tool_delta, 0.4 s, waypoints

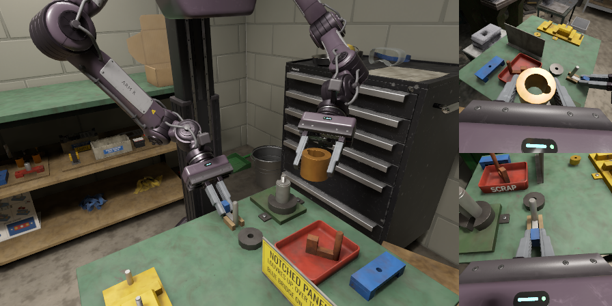R -26 396 514, 43 59 -68, -85 0 -53, 14. L 162 285 499, -43 55 -72, -86 0 51, 57. Base. Camera 1197, -2 44 90, 100 4 0

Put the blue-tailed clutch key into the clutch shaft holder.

R509500488501499499486 L502500499500500500490 B500500500
